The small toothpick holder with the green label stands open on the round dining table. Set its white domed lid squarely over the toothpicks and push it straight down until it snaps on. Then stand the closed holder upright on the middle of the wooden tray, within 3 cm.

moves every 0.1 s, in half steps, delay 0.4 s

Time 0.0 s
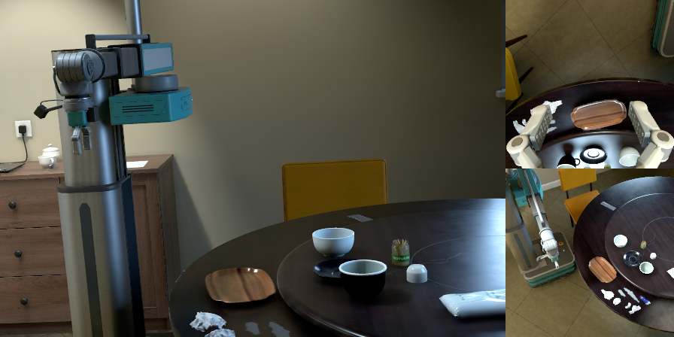C510 R397560673500600500506500600070e401511698

hold
R516500498498496498500
R540500496496488496500
R572500492492476497500
R599498487485468496500
R613498486483464494500
R617496487483462494500
R617496487481462496500
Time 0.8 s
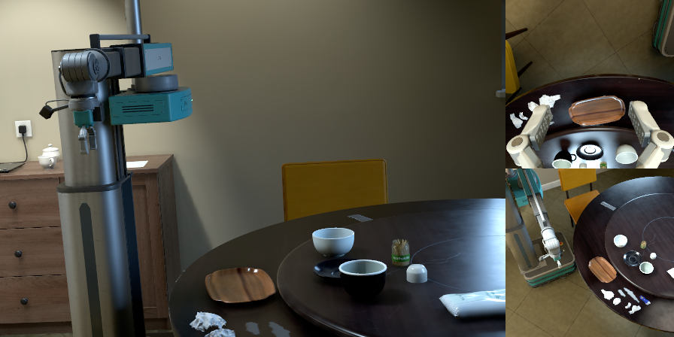C510 R405560672502600497497503600070e407511699

R617494485479464496500
R617492485479464496500
R615492485480464498500
R615492485480464500500
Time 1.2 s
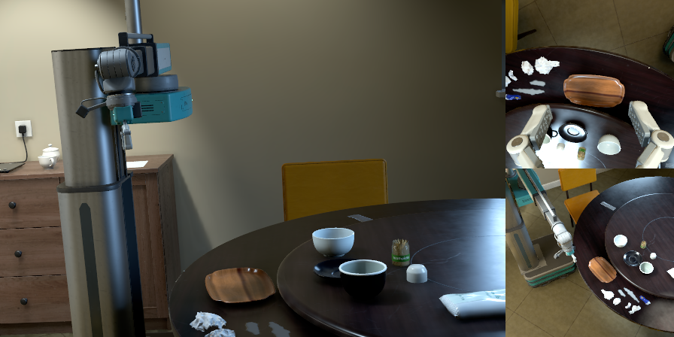C510 R430559669508599485470516594070e426511702

R617490485480464500500
R617490485478464500500
R617488487476464503500
R617486487476466505500
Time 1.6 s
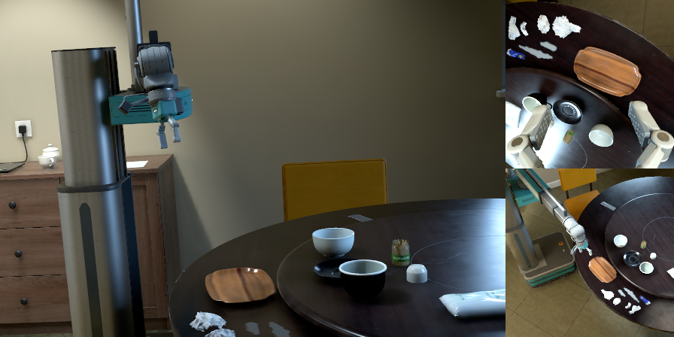C510 R456557665514595474446530579070e446511703

R615486485478466504500
R617486485476466505500
R615484485475468507500
R615482487475468509500
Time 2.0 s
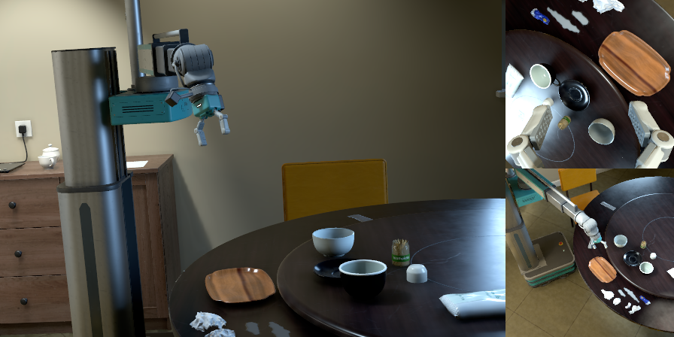C510 R481555662520591463427539556070e465511705

R617482485475468509500
R617482485475468509500
R617482485473470509500
R617480487473470511500
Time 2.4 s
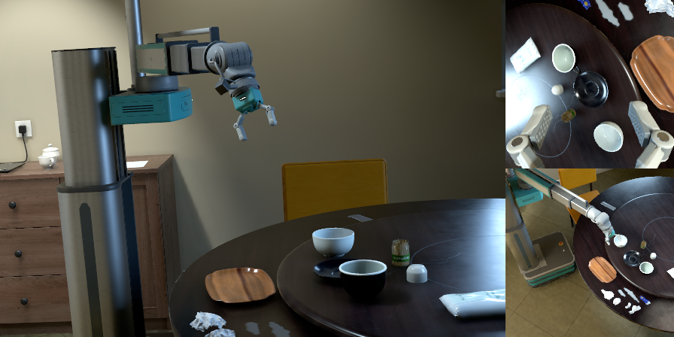C510 R506552659525584453414542529070e485511706

R615480487473472513500
R617478485471472513500
R617478485471472513500
R615478487471474513500
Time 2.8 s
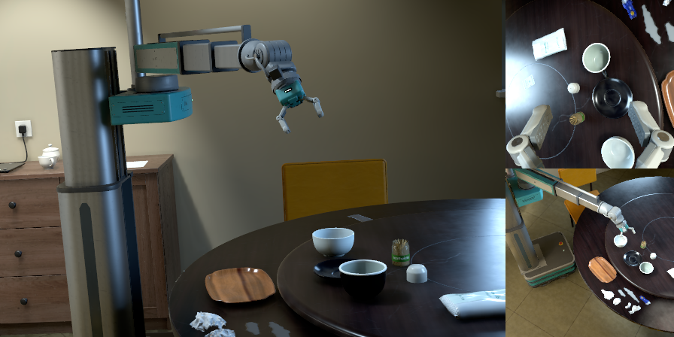C510 R532548655531577443407537500070e505511706

R615476487471476513500
R617476487469476515500
R615476485470476517500
R599478487473480515500
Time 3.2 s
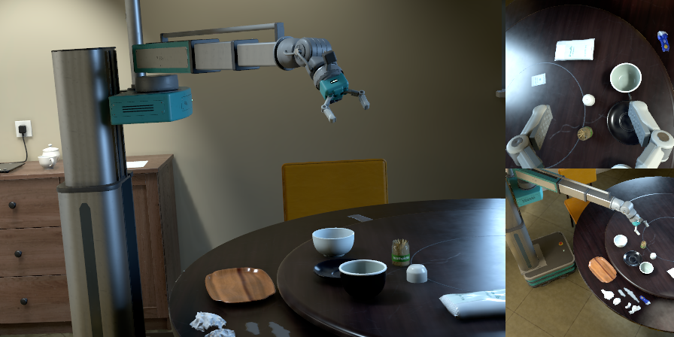C510 R557544652535568435406524475070e526511705

R578482492479484510500
R546488497487490505500
R518494498
hold
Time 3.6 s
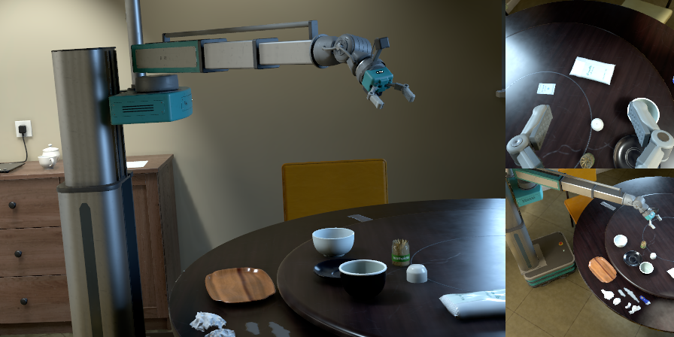C510 R581539648539558428410505456070e547511704

hold
R498500500
R498502500
R498508500
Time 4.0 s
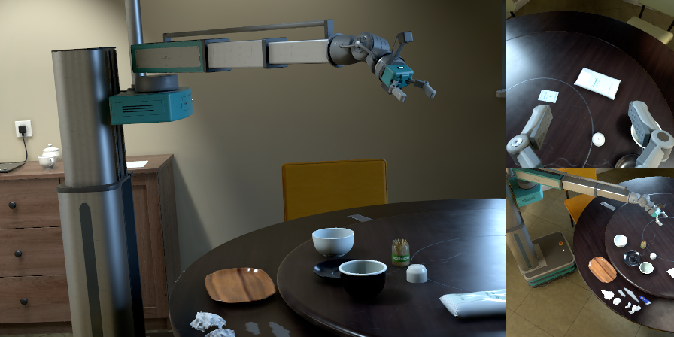C510 R588538648540555427412500452070e552511704

R500514500e500514500
R500522500e502522500
R500528500e502528500
R500536500e502536500
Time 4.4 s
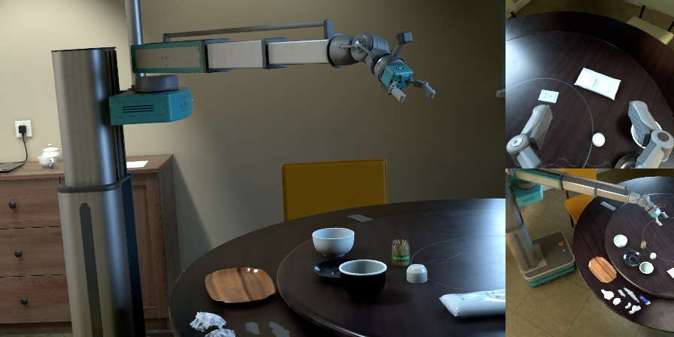C510 R587538648540554427412500452070e552512704

R500542500e502540500
R500550500e502544498
R500554500e504544498
R500556500e502544498
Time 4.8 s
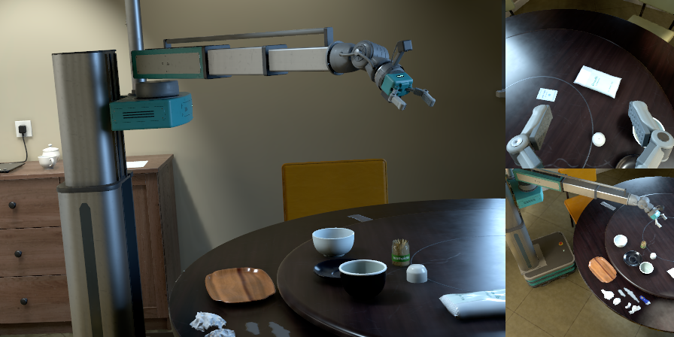C510 R587544648540554426412500452070e552518704

R500554500e502544498
R498552500e502544500
R498552500e500544500
R500552500e502544500
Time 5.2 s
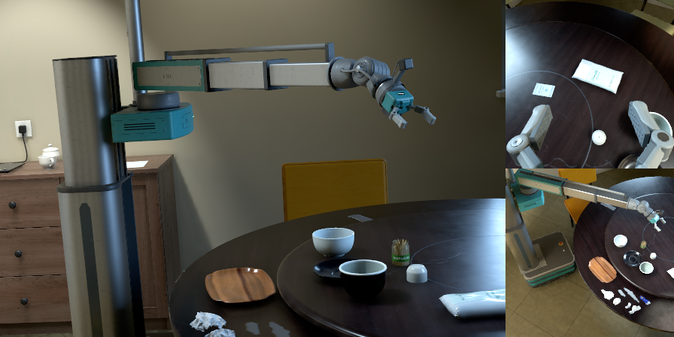C510 R588556648540556427412500452070e552528704

R500550500e502544500
R500550500e502544500
R500550500e502544500
R500550500e502544500
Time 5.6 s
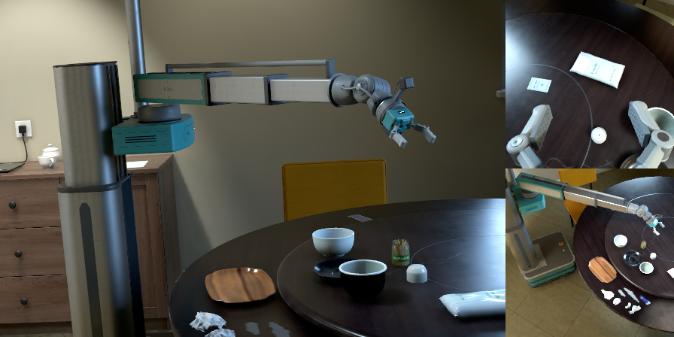C510 R587565648540556427412500452070e552538704

R500552500e502544500
R500552500e502544500
R500552500e502544500
R500554500e502544500
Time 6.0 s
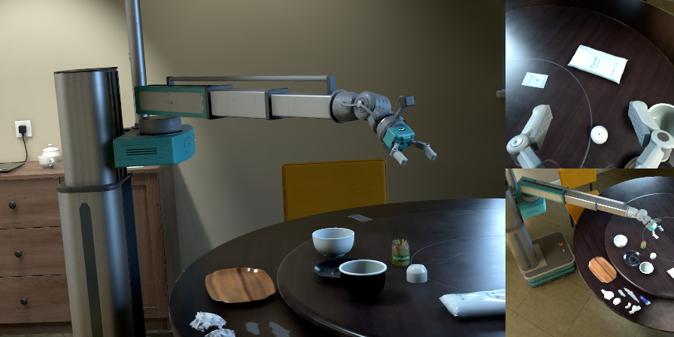C510 R587575648540556427412500452070e552548704

R500554500e502544500
R500548500e500544500
R500548500e500544500
R498552500e500544500
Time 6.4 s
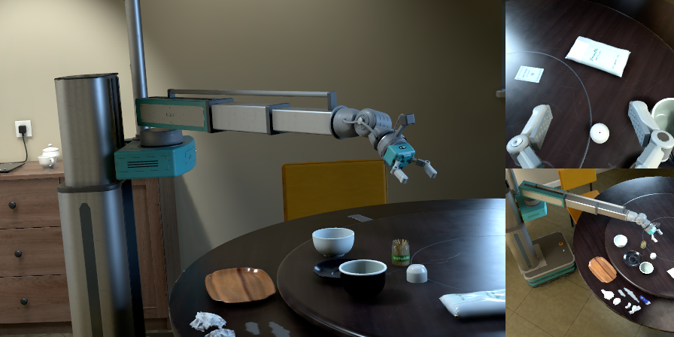C510 R588585648540556428412500452070e552558703

R500552500e502544500
R500550500e500544500
R500552500e502544500
R498552500e500544500
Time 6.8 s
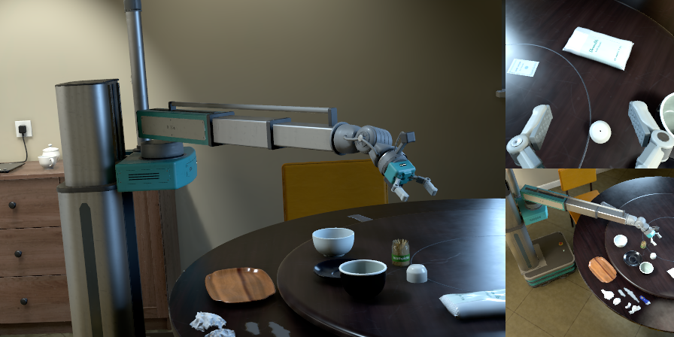C510 R587595648540556427412500452070e552567704

R500552500e500544500
R500550500e502544500
R500552500e502544500
R500550500e500544500
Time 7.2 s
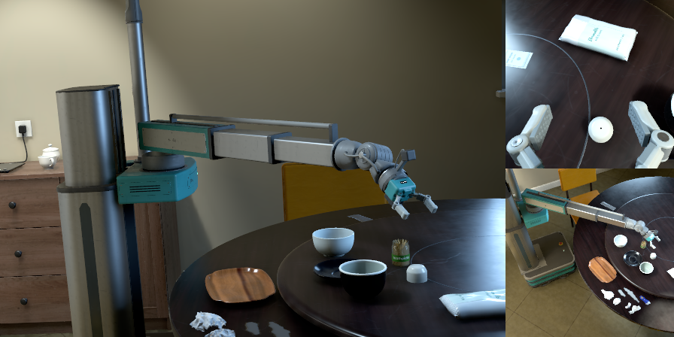C510 R587605648540556427412500452070e552577704

R500550500e502544500
R500548500e500544500
R500544500e500544502
R500536500e498540504
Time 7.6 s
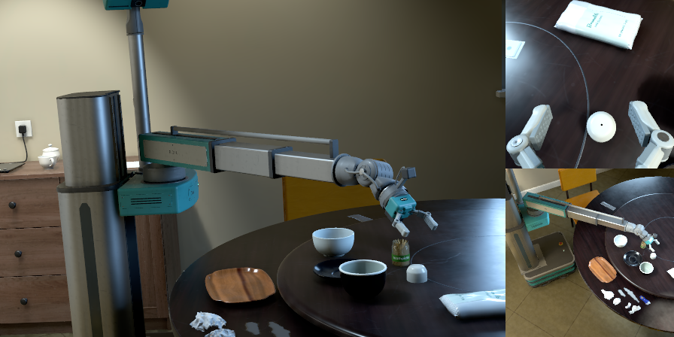C510 R587615648540556427412500452070e552588704

R498526500e500530502
R500516500e500516502
R500508500e500508500
hold
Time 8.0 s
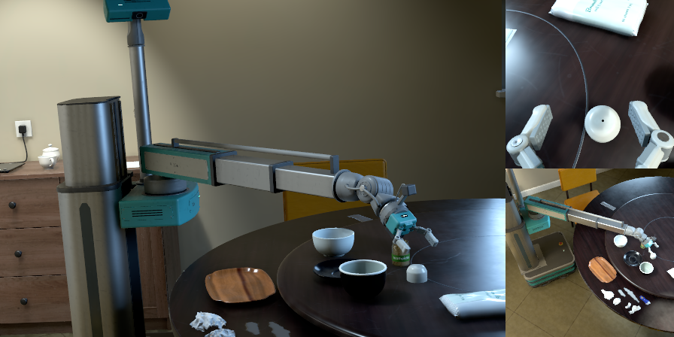C510 R588624648540555427412500452070e552597704

hold
R494506499504500504500
R489516495511500507500
R487524493517500508500
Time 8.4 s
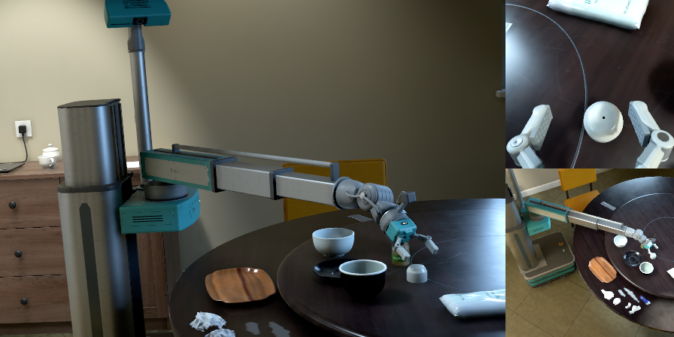C510 R588626648540554426412500452070e552600704

R489528495519500510493
R492530497519500512500
R494528499519500512483
R496520500515500508500
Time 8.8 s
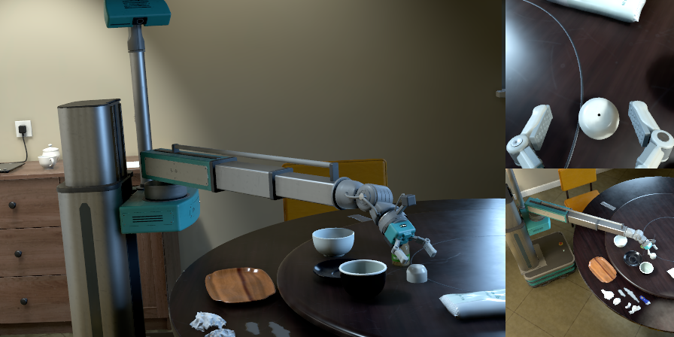C510 R585630647538562432412500452069e552600701

R500512502511500507500
R500506502
R500502500
hold
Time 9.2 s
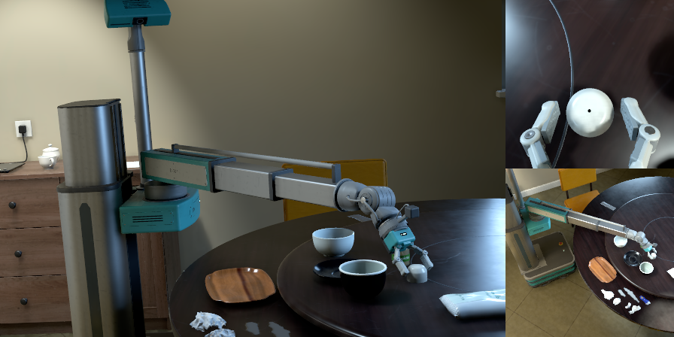C510 R584635647533572439412500452052e553600697

R500500500500500500485
hold
hold
hold
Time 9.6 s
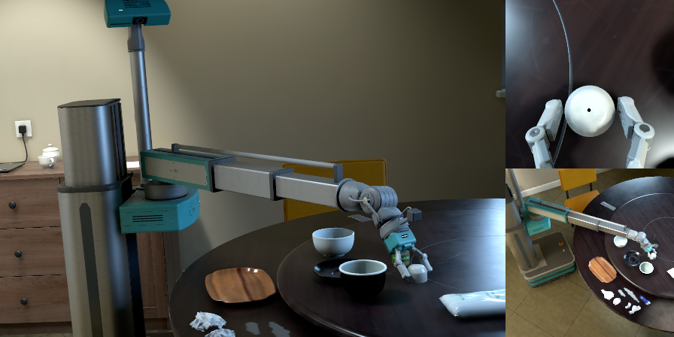C510 R584636647532574441412500452052e553599696

hold
hold
R500500500500500500494
hold
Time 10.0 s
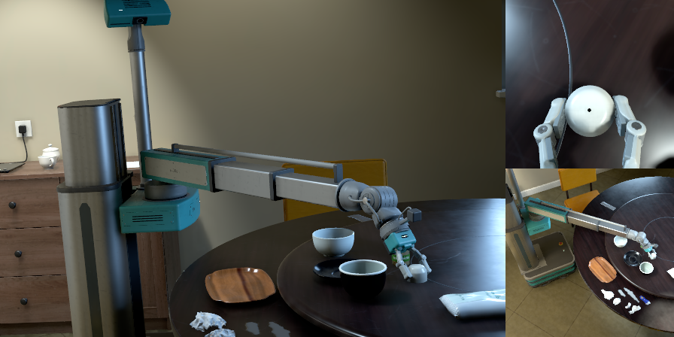C510 R584636647532574441412500452042e553599696

hold
hold
hold
R500496500
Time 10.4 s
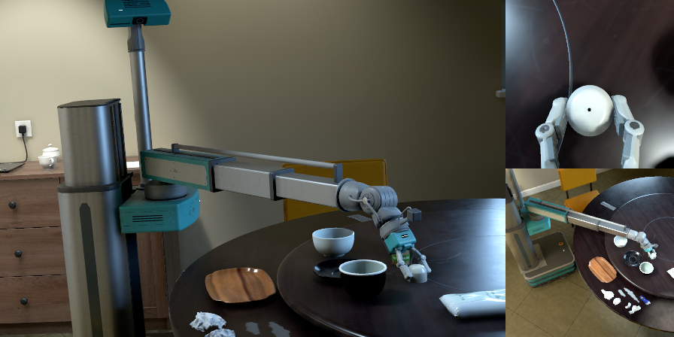C510 R584636647532574441412500452040e553599696

R500482500e500484500
R500464500e500466500
R500452500e500456500
R500450500e500454502
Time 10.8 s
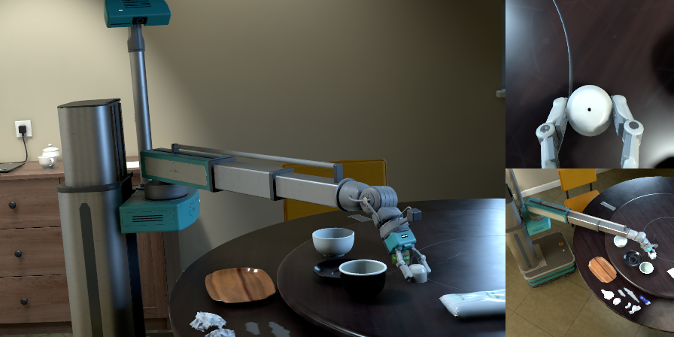C510 R584636647532574441412499452039e553599696

R500454500e500456500
R500470500e500470500
hold
hold
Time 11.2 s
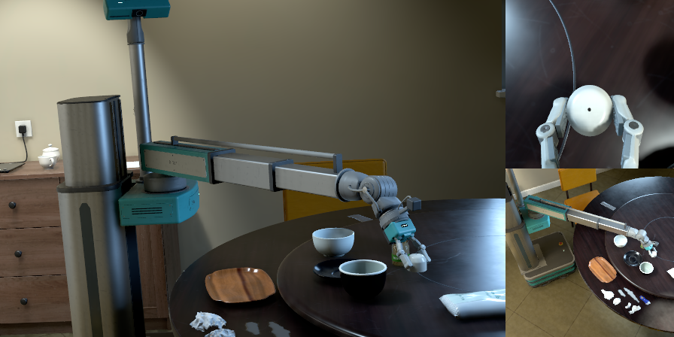C510 R584627647532574441412500452039e553590696

R502488534491508495500
R501476568483516490500
R501470586479518490500
R500474576481518492500
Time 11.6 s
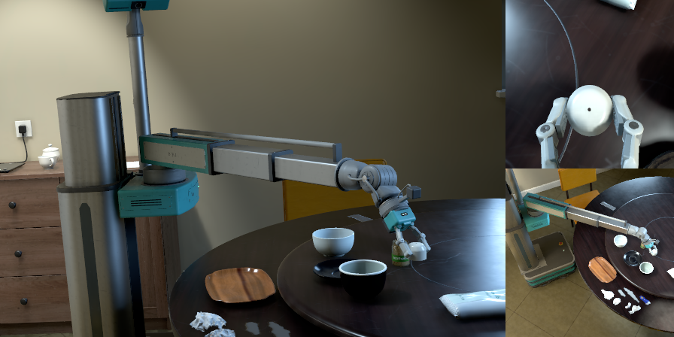C510 R584623647532574441412500452039e553587696

R501484548487512493500
hold
R500500498500500500500
hold
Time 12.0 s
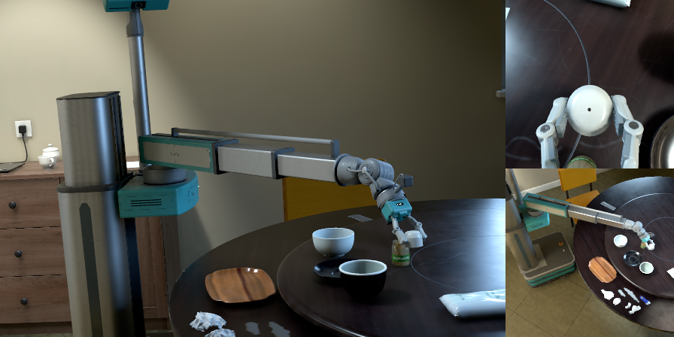C510 R585618663528564428407500463039e554587717

R498498504
R488500523505498493500
R479502547509498487500
R474504553510498483500
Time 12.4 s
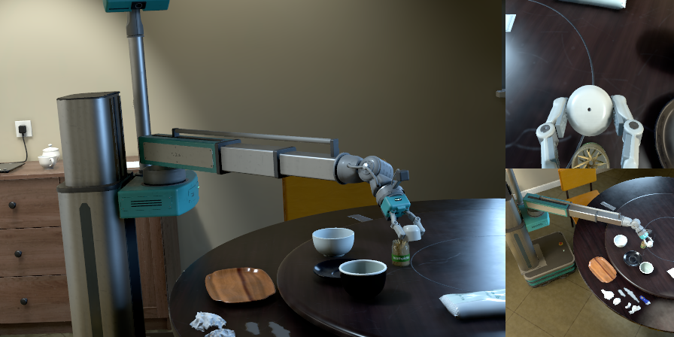C510 R585617665528562426406500465039e555587720

R477506547514498482500
R483510530518498482500
R489510513522498482500
R494512501523496485500
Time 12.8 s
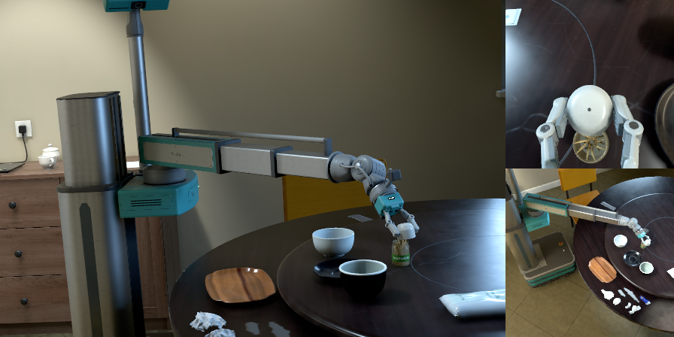C510 R582617673533563430407509464039e548587726

R498510496519496490500
R500508498511498495500
R500506498506498499500
R502504500
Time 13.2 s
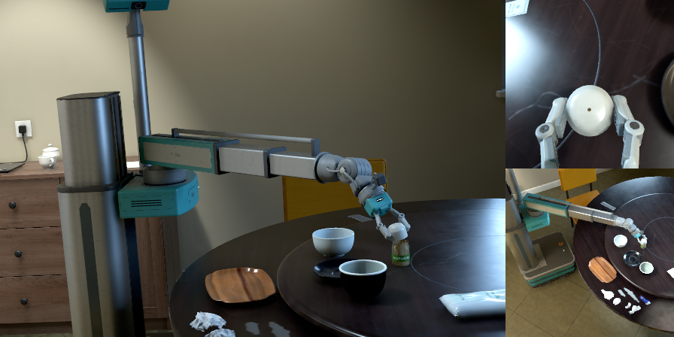C510 R579620677543567440410527465041e541587726

R504500502
R506500503500500500504
R506500501500500502500
R506500501498500504500
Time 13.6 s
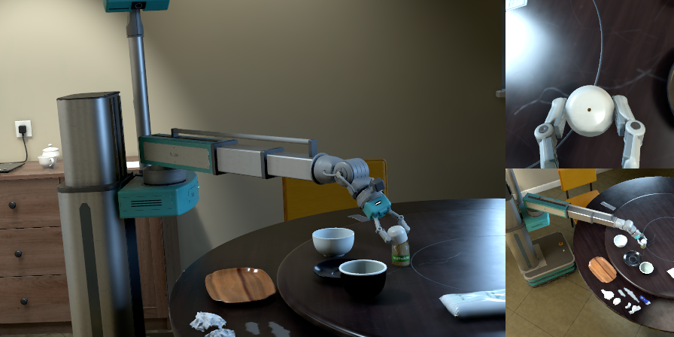C510 R579621676546570445411530465042e541587723

R506500503495502509500
R507500505491502513500
R508502503492500517500
R508502503492500519500
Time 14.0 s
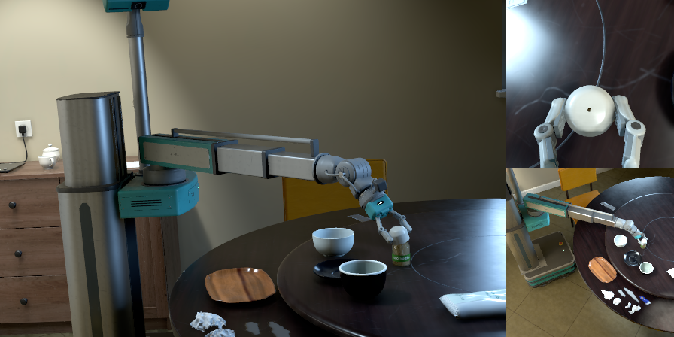C510 R580621677545570445411529465042e542587723

R508502503492500519490
R506502501494500519500
R504504502496500517500
R504504502496500515500
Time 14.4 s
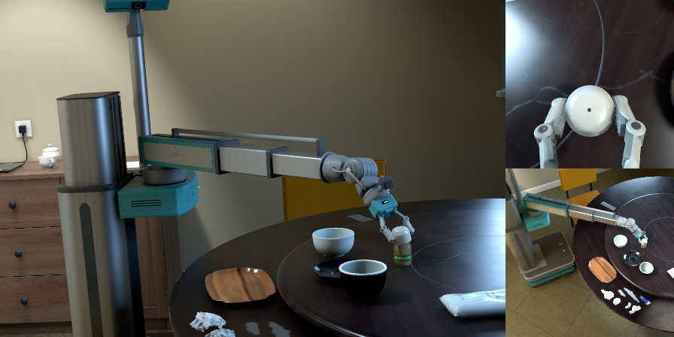C510 R582622677536572440408516464042e548587726

R504502502498500514500
hold
hold
R498500500500500500500
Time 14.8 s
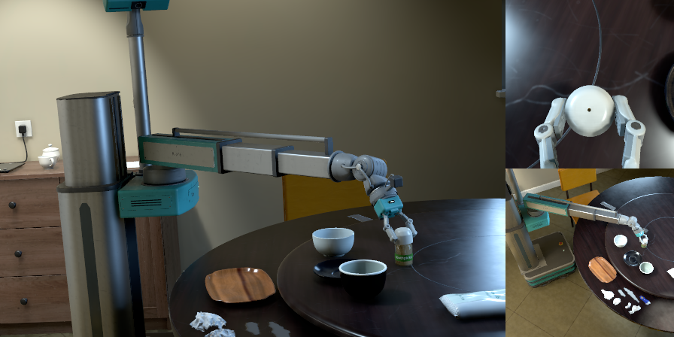C510 R583622678527573437407503464042e553587727

R500500500
hold
R500506500e500506500
R500512500e500514500
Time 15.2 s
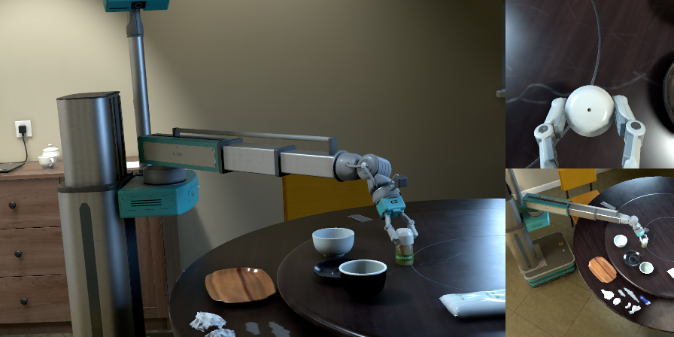C510 R583623678524574437407499464042e554587727

R500512500e500514500
hold
hold
hold
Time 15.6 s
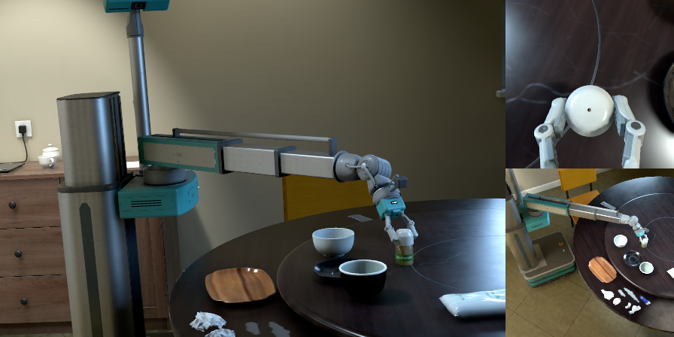C510 R583623678524573437407499464042e554588727

hold
hold
R500498498e502492498
R500482498e502476498
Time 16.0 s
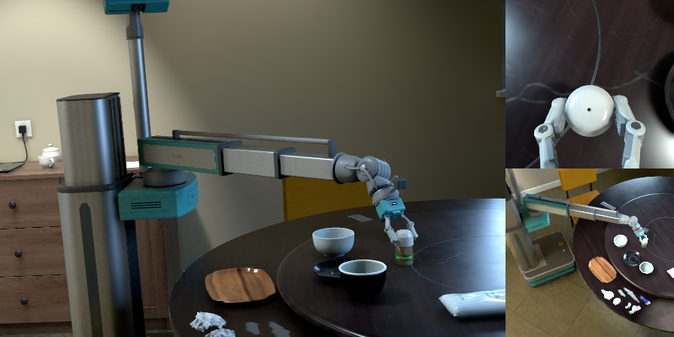C510 R583624678525573436407500464042e554589728

R500462498e500462498
R500448500e500454500
R500452500e500454500
R500462500e500462500
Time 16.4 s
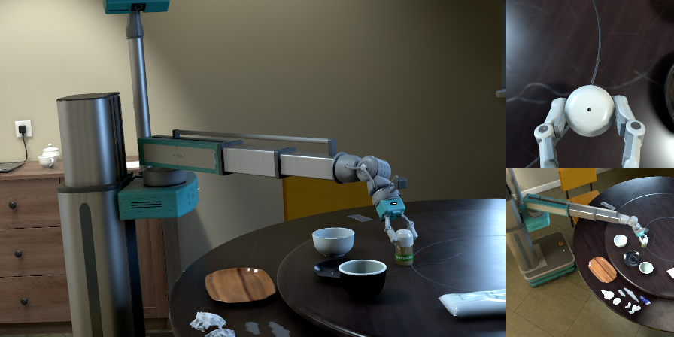C510 R584623678524574437407499464042e554586728

R500478500e500480500
hold
hold
hold
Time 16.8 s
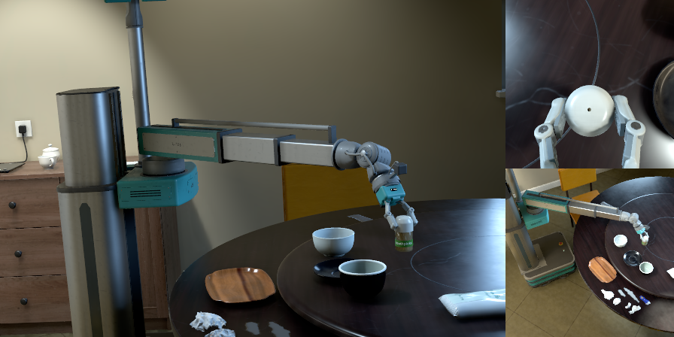C510 R584613678524574437407499464042e554577727

hold
R478500498500502500504
R453500497500504500500
R425500496500506500500
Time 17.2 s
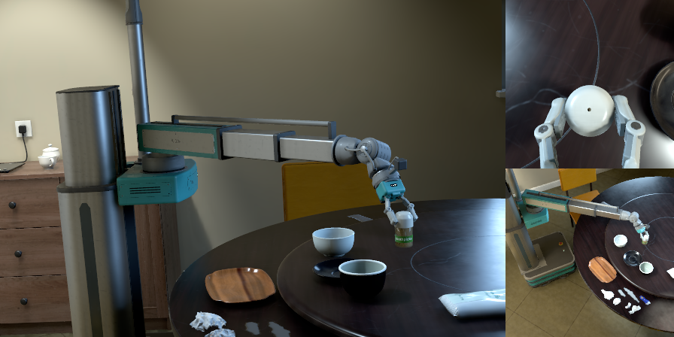C510 R584612678524574437407499464042e554576727

R407500494500508500500
R397500493500510500500
R397500493500510500500
R397500493500510500500
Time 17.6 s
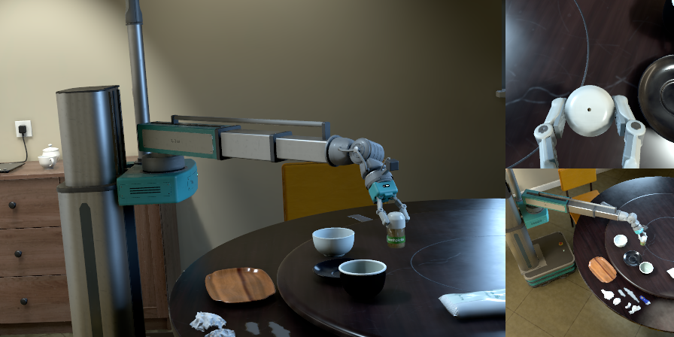C510 R575612677522574436406499466042e547576728

R399500493500510500500
R399500493500510502500
R399500495500508502500
R397500495500508500500
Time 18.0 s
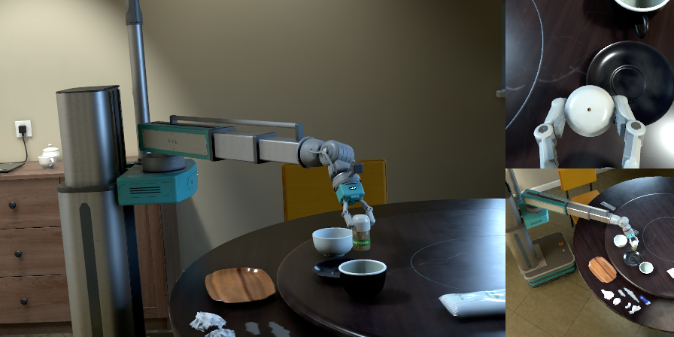C510 R552612676518574435404500473042e528576728

R397500493500510500500
R399500493500510500500
R399500493500510500500
R397500493500510500500
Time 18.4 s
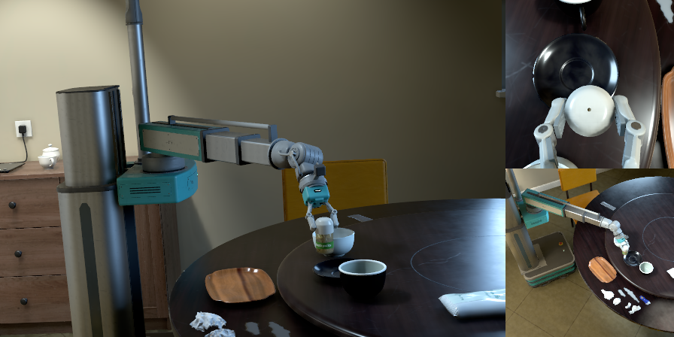C510 R530612675514574434402500479042e510576729

R399500493500510502500
R399500495500510502500
R401500495500510500500
R419500495500508500500
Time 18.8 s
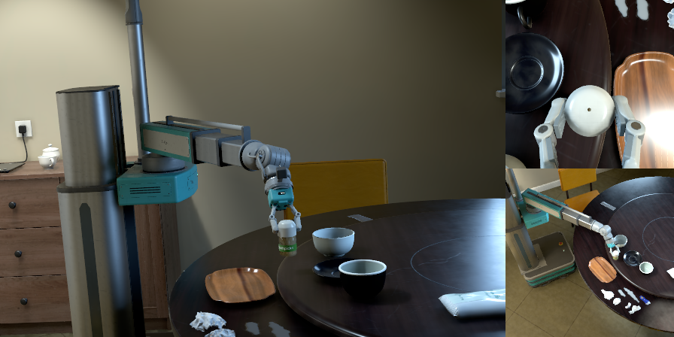C510 R508612674509574434401500486042e492576729

R443500496
R472500497
R492500499500502500500
R500500500
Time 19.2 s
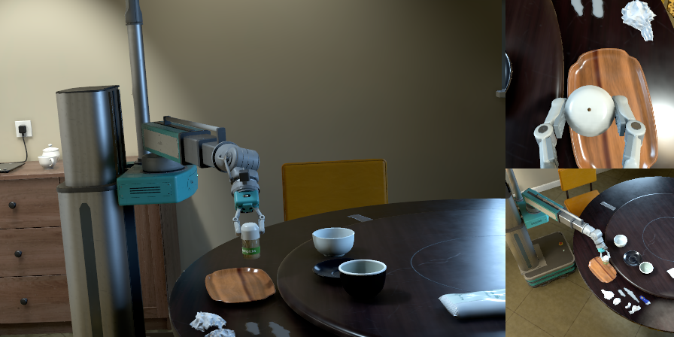C510 R487613673505574433400500493042e476576729

hold
hold
R500504500
R500516500e500518500
